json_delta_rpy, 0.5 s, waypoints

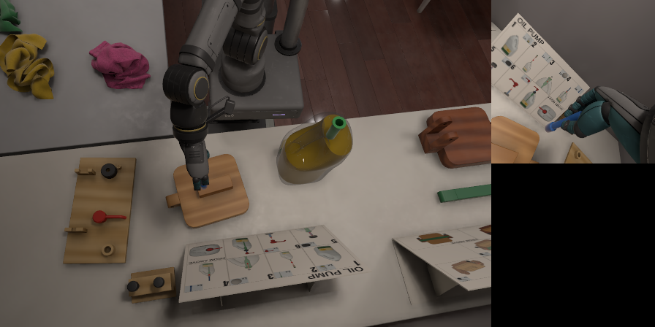R 452 -116 329, -1 0 -100, 100 2 -1, 5, tips 13 29 104, 18 47 105, 4 47 105. Base. Camera 685 -77 1020, -35 8 -93, 6 100 6

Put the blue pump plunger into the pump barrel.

{"arm": {"position": {"x": -79.1, "y": 201.3, "z": 64.9}, "rotation": {"roll": 0.8, "pitch": 0.7, "yaw": 18.3}, "grip": 0.00, "thumb": {"thumb_x": 0.5, "thumb_y": 5.1, "thumb_z": -1.7}, "index": {"index_x": -0.6, "index_y": -2.2, "index_z": -0.7}, "middle": {"middle_x": 0.1, "middle_y": -1.7, "middle_z": -1.0}}, "base": {"forward": 0.1, "left": 0.0, "turn_left": 0.0}}
